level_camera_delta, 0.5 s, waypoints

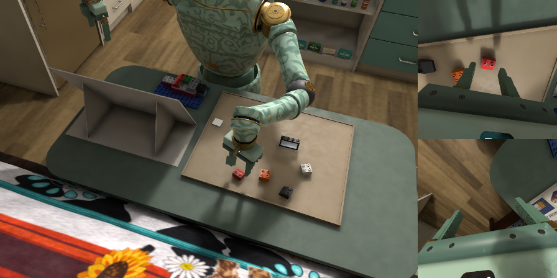R -393 774 1168, 0 100 0, 64 0 -77, 110. L 114 898 638, 1 100 0, -76 1 65, 48. Base. Camera 957, 2 77 64, 100 -2 0

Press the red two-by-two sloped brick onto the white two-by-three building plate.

R500500500 L500524504500500500500 B500500500
